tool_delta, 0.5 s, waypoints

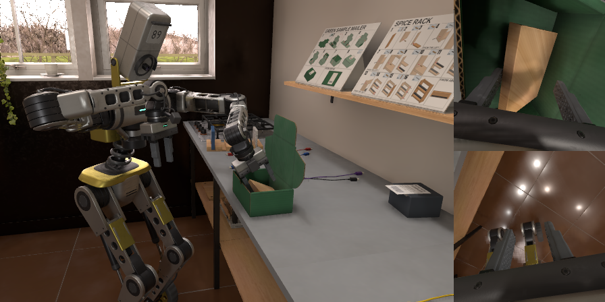R -189 319 985, 9 99 -5, -51 0 -86, 45. L 126 444 1112, 47 87 12, 85 -49 21, 77. Base. Camera 511, 0 28 96, 100 -1 0

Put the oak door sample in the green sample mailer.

R500500500500500500500 L500485533531500500506 B500500500
